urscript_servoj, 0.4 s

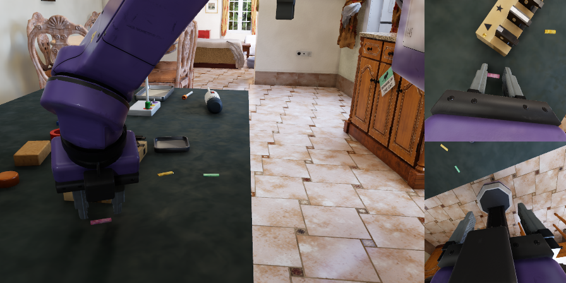R joints 139 33 70 119 101 97 -134, 353 -63 281, 0 0 -100, 0 -100 0, 94. L joints 122 42 18 91 -8 -32 117, 570 285 26, 27 -42 -87, -84 -54 0, 34. Torso joints 679. Camera 318 694 284, 21 -92 -34, -97 -23 2
servoj([2.4329, 0.5707, 1.2270, 2.0705, 1.7635, 1.6915, -2.3445]) # right
rq_move(0) # right
servoj([2.1374, 0.7411, 0.3162, 1.5932, -0.1465, -0.5538, 2.0384]) # left
rq_move(163) # left
set_torso([0.679])

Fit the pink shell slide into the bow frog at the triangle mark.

servoj([2.4317, 0.5690, 1.2263, 2.0679, 1.7632, 1.6915, -2.3458]) # right
servoj([2.1011, 0.7419, 0.3304, 1.5758, -0.1437, -0.5420, 2.0191]) # left
